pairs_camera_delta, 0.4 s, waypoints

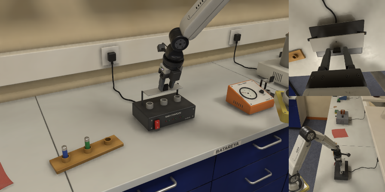R 77 -37 949, -15 73 66, 88 -21 43, 33. Camera 1387, 1 -90 -45

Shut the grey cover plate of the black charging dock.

position x=+4 y=-23 z=-19 rotation rx=-0.1 ry=+0.0 rz=+0.0 grip=+9
